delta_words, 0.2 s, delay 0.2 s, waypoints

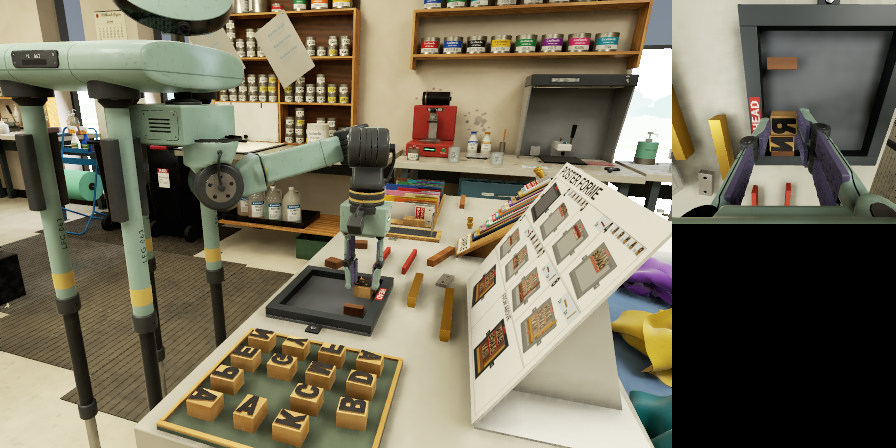R 58 327 724, 0 100 0, -95 0 32, 33. Base. Camera 365, 0 29 96, 100 -2 0

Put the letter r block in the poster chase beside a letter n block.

R right 4 down 1 away 2 tipaway 0 open 10 B500500500
